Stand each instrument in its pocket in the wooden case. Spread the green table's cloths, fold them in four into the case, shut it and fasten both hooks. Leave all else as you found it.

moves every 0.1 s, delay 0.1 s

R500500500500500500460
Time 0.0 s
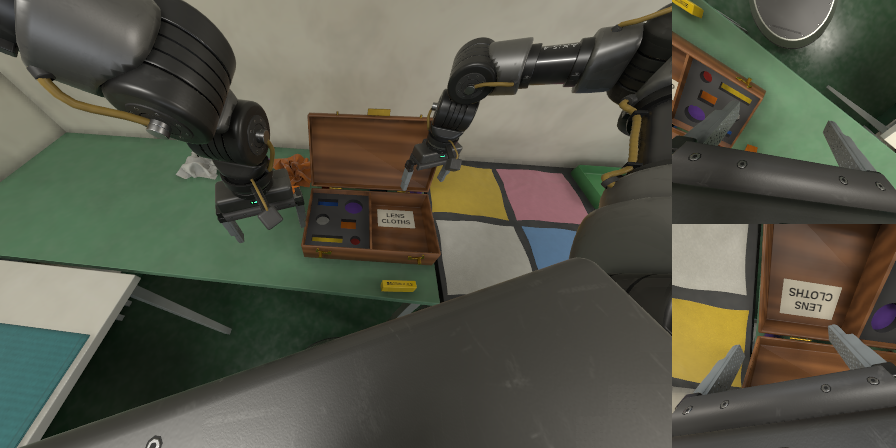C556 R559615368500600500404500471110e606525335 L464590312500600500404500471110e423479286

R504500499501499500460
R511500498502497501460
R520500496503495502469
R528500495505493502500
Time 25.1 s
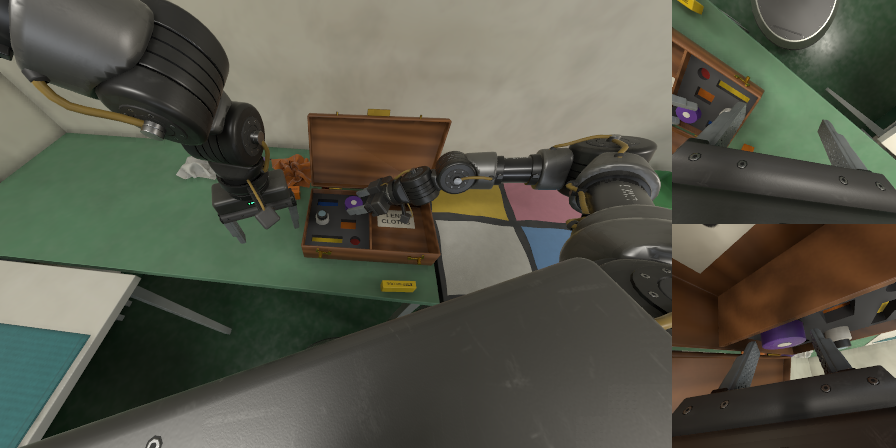C556 R510631364432567531458500409068e615565328 L463591312501600499406501466088e421479286

R508474487497497493500 L483505498499486497500
R506480480495496489500e494472510 L480506499499484496500
R504488477495495486500 L478507499498483496500e467512500
R502495476495495484500 L478507499498482496500e464516501
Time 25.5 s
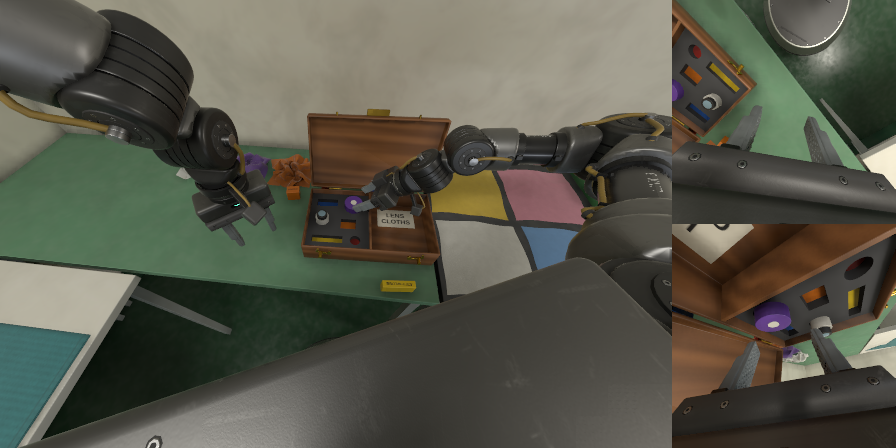C556 R514621357439575525462500408068e617556329 L455593311506600498415504447056e411482286

R502497476494495484500 L479507499498482497500e465516500
R503497476494495484500 L479507499498483497500e465517498
R504497476494495484500 L479506500499483497500e464519496
R504497476495495483500 L479506500499483496500
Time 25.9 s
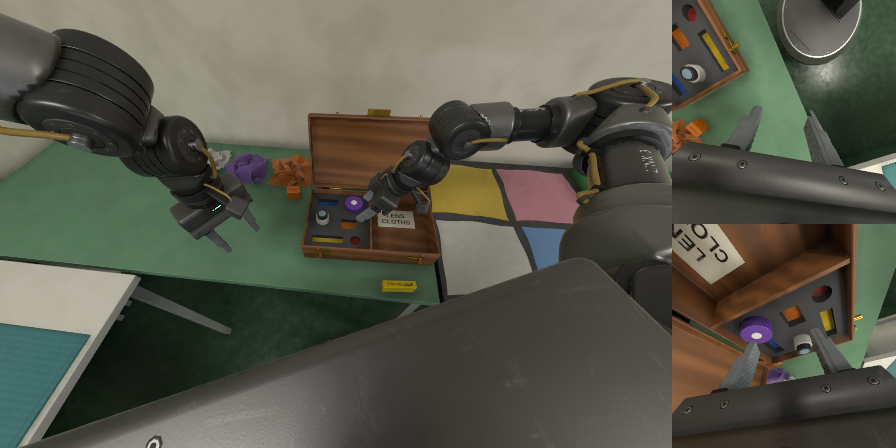C556 R515620347456588515469500405068e608547337 L446597311512599498432506427056e396489286

R503497476495495483500 L479507499498483496500
R503498476495495484500 L479507499498483496500e470516490
R503501475495495484500 L479506499499483497500e467520489
R503504474496496483500e452479515 L480506500499483497500
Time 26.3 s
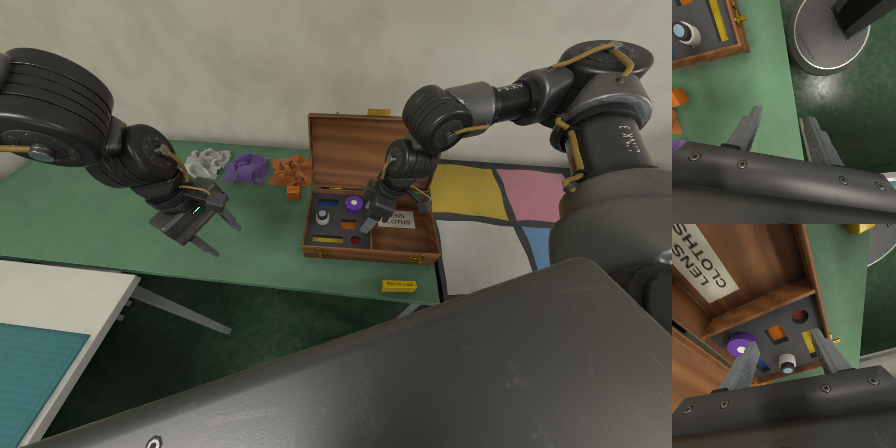C556 R517618337476597506475500403068e593538344 L437599311518598499453508412056e382495283

R503506474497496483500e446476512 L479507500498482496500
R503506475497495483500e444474508 L478506500498482496500e472518485
R503505475497495483500e441476504 L478506499498483497500e471523484
R503504475497496483500e442479501 L479506500499483497500
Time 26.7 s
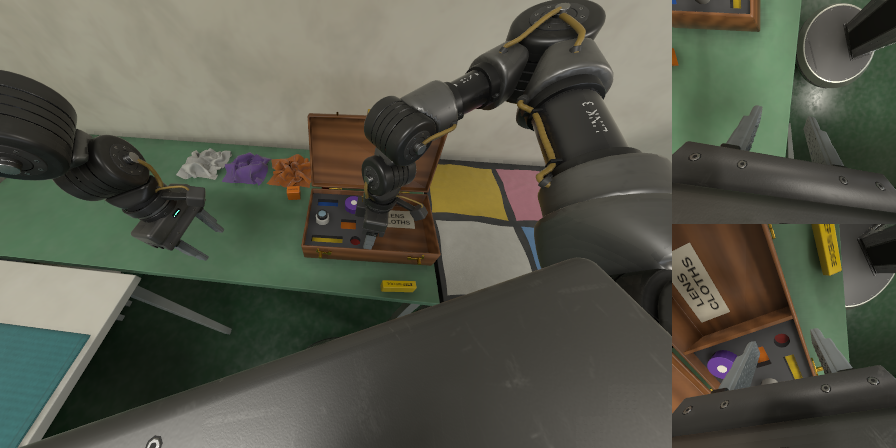C556 R518621327500600501482501402068e572529349 L428602311523597502478507403056e370503277

R504505475497496484500e441483496 L479507500499483496500
R505505475498496484500 L480506500498483496500
R505505475498495484500 L479506500498483497500
R506506475497495484500e445501490 L479506500499482497500e480517480
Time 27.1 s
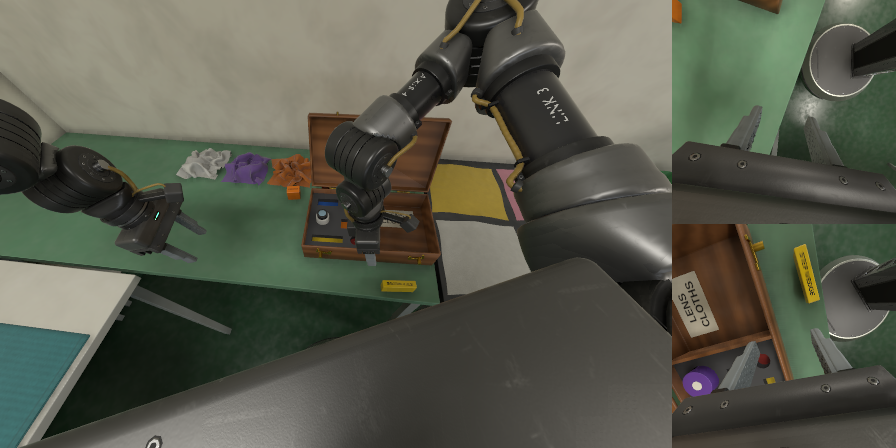C556 R519623316523597498488501401068e547522348 L420605311528596506504505400056e360510270

R512514473497495485500e446506488 L479507500499482496500e479521479
R519520472498495487500 L479507500498483496500e481520480
R523523477499496491500 L481505500498485497500e487513483
R523523485500497495500 L485504501499487498500e490508485
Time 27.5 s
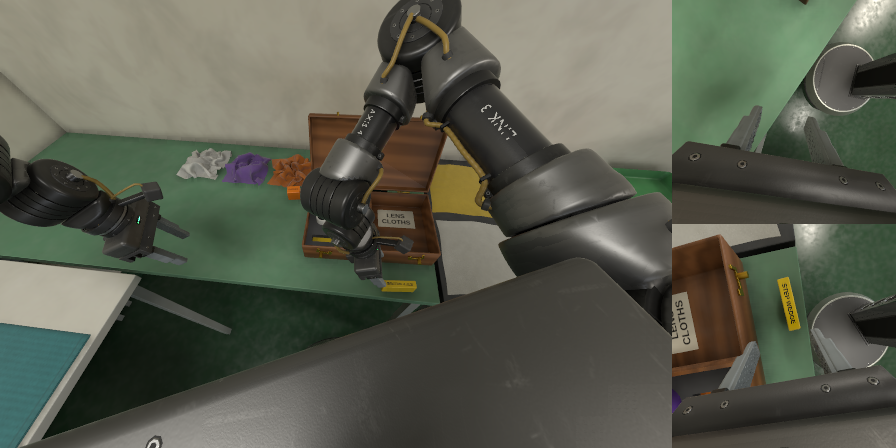C556 R526630305543590498495500400068e526527345 L411608311531595511529502404056e352518262

R520519493500499498500 L490503501500490499500
R514514496 L492502500499493499500
R507507498 L495501500
R502502500
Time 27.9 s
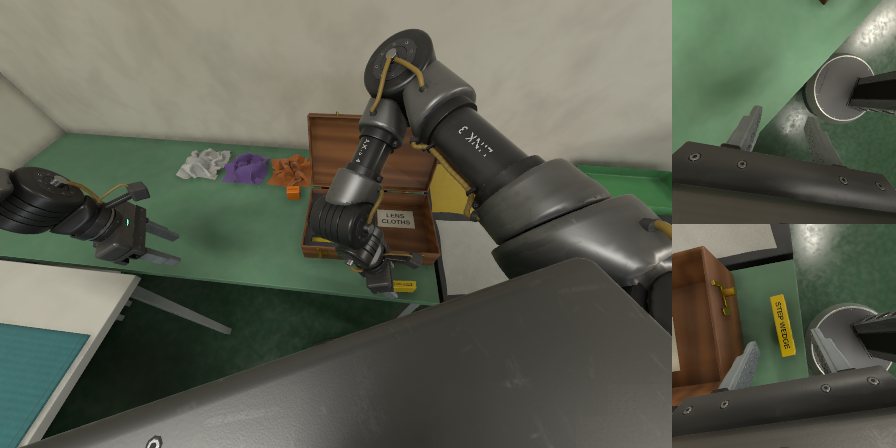C556 R532637302546589498497500400068e523537345 L406609311531594514541500409056e348521256

hold
hold
hold
hold
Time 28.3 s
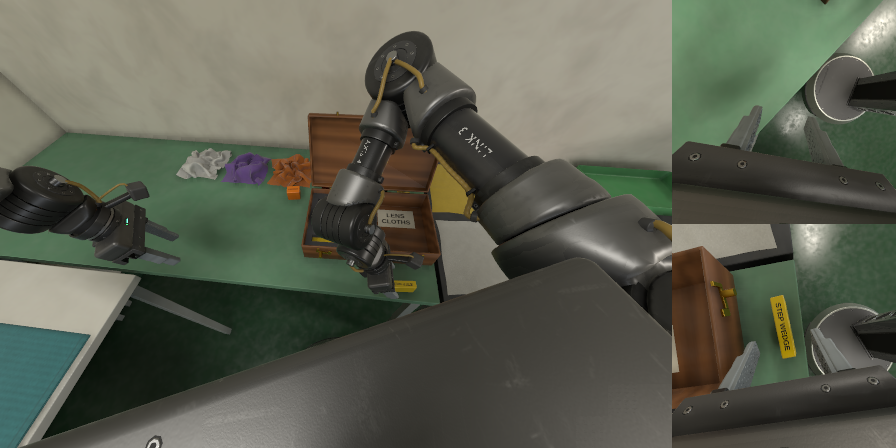C556 R533637302546589498497500400068e523538345 L406609311531594514541500409056e348521256

R505506499500499500472
R511513499
R515516499
R514514500 L501500500
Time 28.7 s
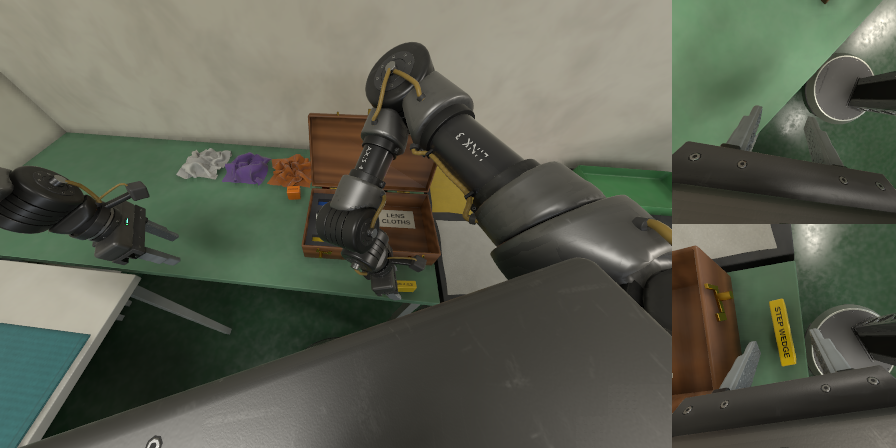C556 R536640302546589499498500400058e524541346 L406609311531594514541500409056e348521256

R509509500
hold
hold
hold
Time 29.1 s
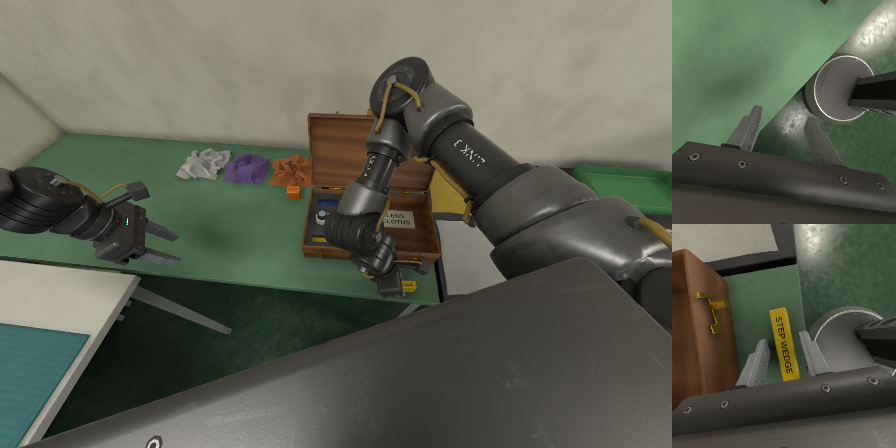C556 R539644302546589498497500400040e526546347 L406609311531594514541500409056e348521256

hold
hold
R500500500500500500460
R500501500501500501500
hold
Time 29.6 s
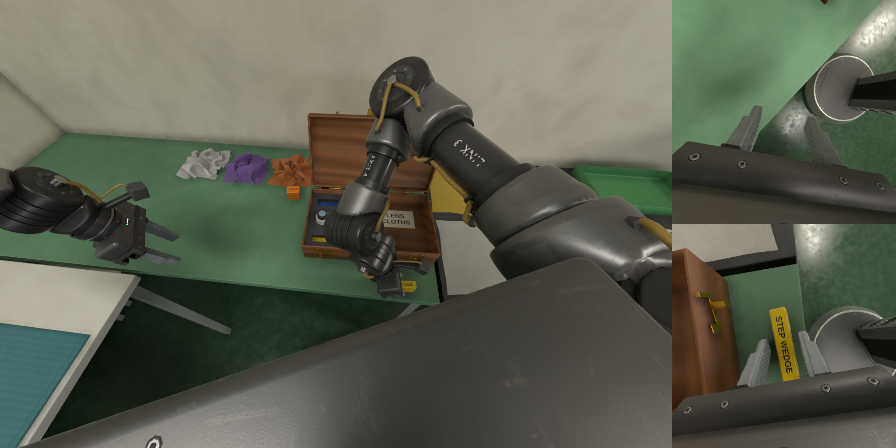C556 R538644302545589499497500400030e526546347 L406609311531594514541500409056e348521256

R500500500500500500500
hold
hold
hold
hold
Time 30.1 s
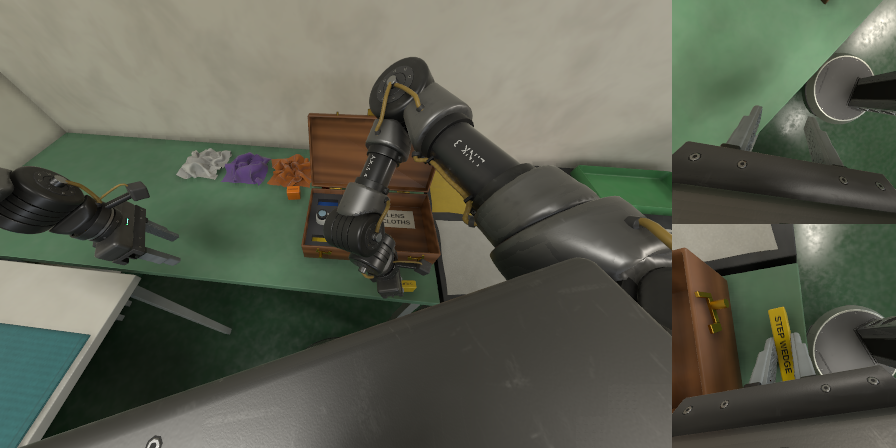C556 R539644302545589499497500400019e526546347 L406609311531594514541500409056e348521256

R496494500
R491487500
R484480500
R478476501
R471471503500501500500
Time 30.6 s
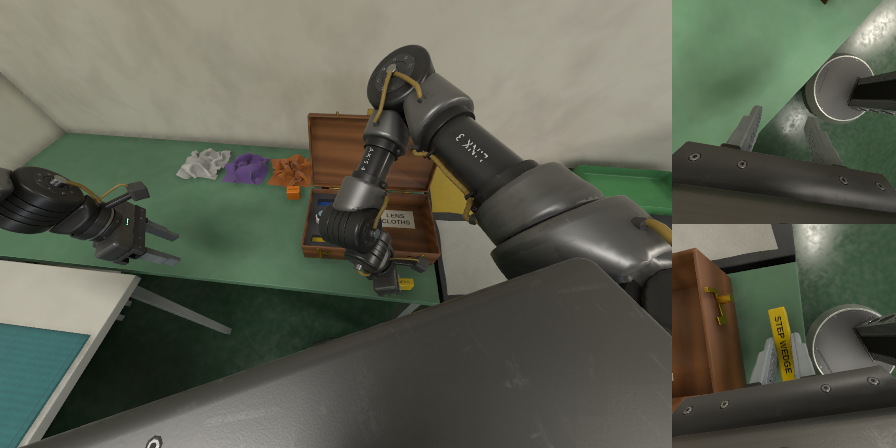C556 R535639302545589499497500400019e524540346 L406609311531594514541500409056e348521256

R466468505
R463471511500501500500e490463489
R462476517500501500500
R462483525
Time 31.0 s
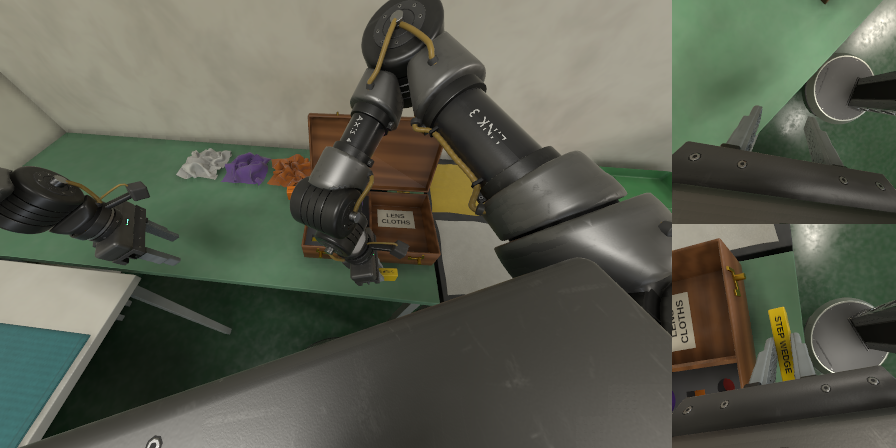C556 R521627305545589499496501400019e520526342 L406609311531594514541500409056e348521256

R463489531500501500500
R464492535500501500500
R465494536
R466498537501501500500e484497490
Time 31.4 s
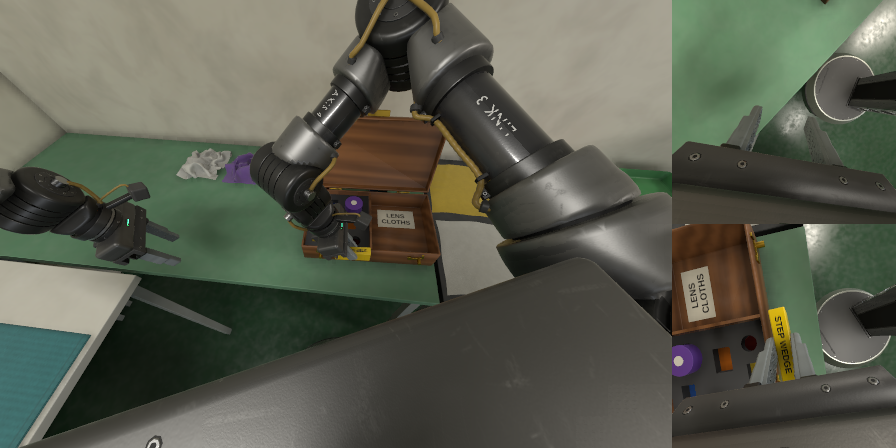C556 R505621317545589497495500400019e516519339 L406609311531594514541500409056e348521256

R469503536e481502490
R476512530501501501500e482511493
R484519521
R493522511
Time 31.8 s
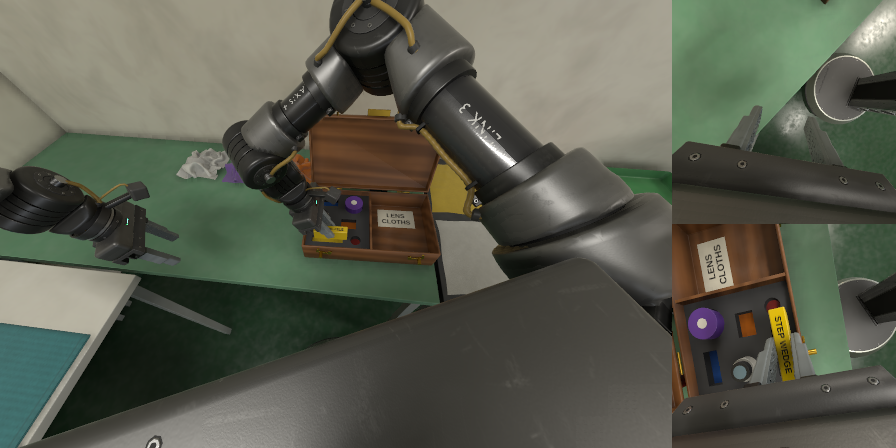C556 R492622331545589497493500400019e509521335 L406609311531594514541500409056e348521256

R498519504
R501511500
hold
hold
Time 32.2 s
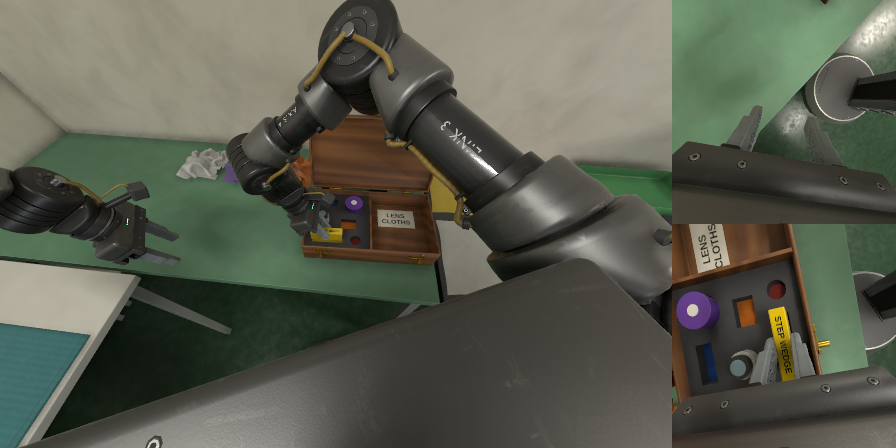C556 R490629334545589497493500400019e506527335 L406609311531594514541500409056e348521256

hold
R501502500
R501504500
R501504499499500499500
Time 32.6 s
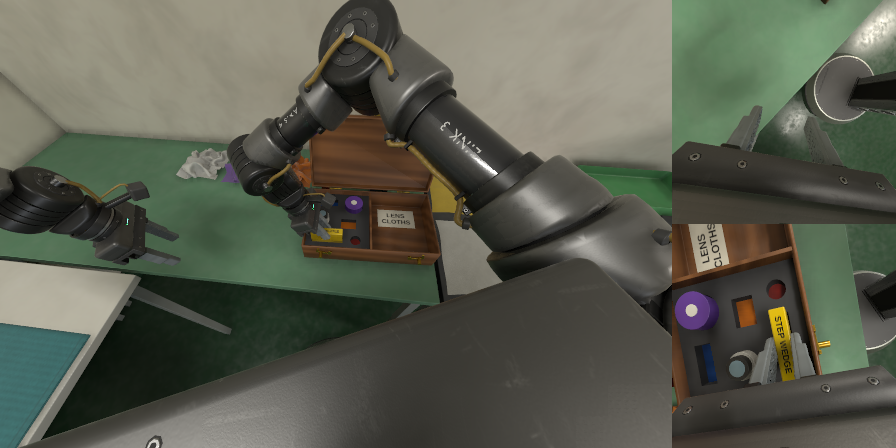C556 R490630334545589497493500400019e506527335 L406609311531594514541500409056e348521256

R500504499
R500505500
R500506500
R500506500
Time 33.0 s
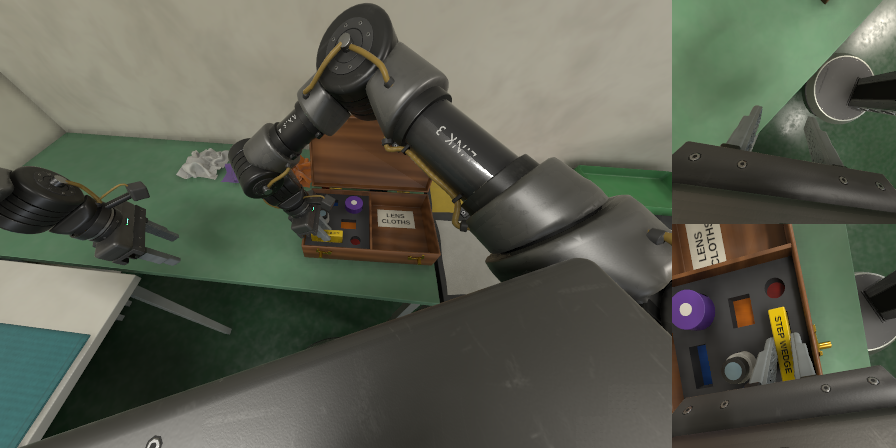C556 R491632334546589496493499400019e506529335 L406609311531594514541500409056e348521256

R500505500
R500505500
R500504500
R500503500
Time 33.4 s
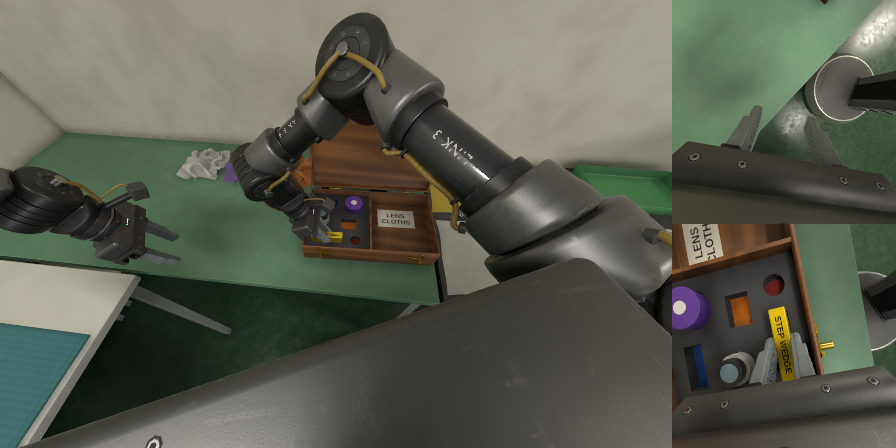C556 R490634334546589496493500400019e505531335 L406609311531594514541500409056e348521256

R500502500
R500502500
R500502500
R500500500
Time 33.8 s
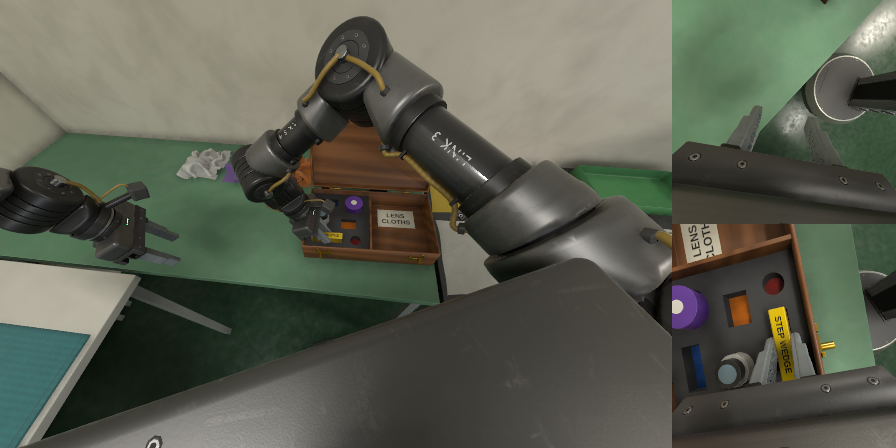C556 R490635334545589497493500400019e505532335 L406609311531594514541500409056e348521256

hold
hold
hold
hold
hold
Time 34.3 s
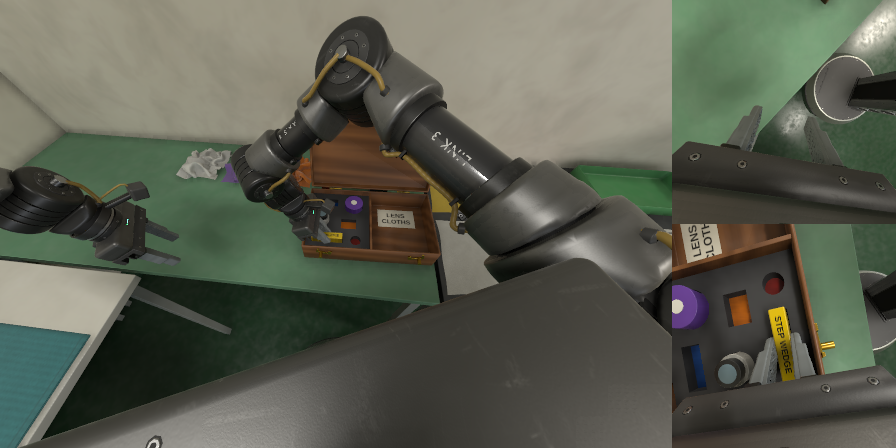C556 R490635334545589496493500400019e505532335 L406609311531594514541500409056e348521256

R501500500500500500513
hold
hold
hold
hold
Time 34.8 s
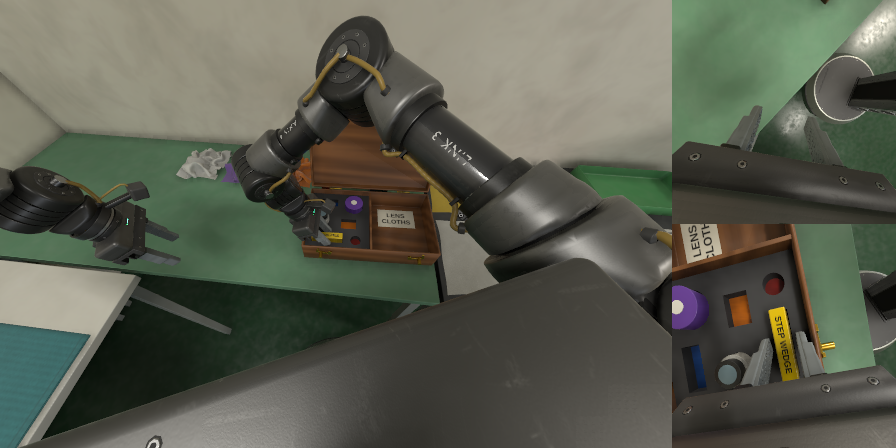C556 R491635334545589496493500400032e505531335 L406609311531594514541500409056e348521256

hold
R498493499
R496485500
R497475500500499501500
R502471500500498502500
R517475502498493505500
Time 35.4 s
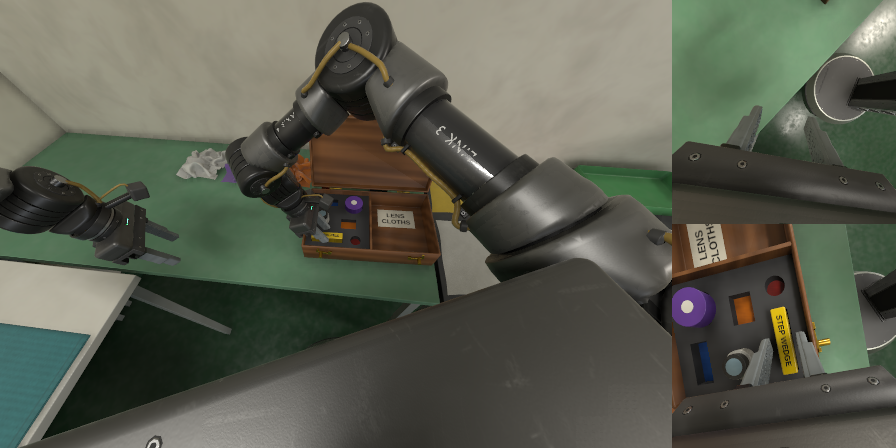C556 R489629334545589497494500400032e506527335 L406609311531594514541500409056e348521256

R533484503496488507500
R542490504496486509500e555478519
R543493503496486510500e558481516
R542494502496487510500e560484513
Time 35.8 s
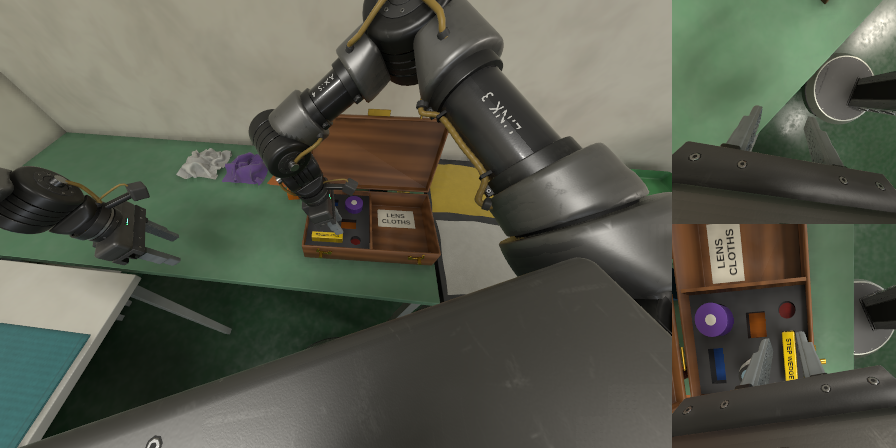C556 R501621335536593500509496400032e523517340 L406609311531594514541500409056e348521256

R541494502496486509500
R541493502496486509500
R541494502496486509500e569499505
R541494503496486509500e573507502
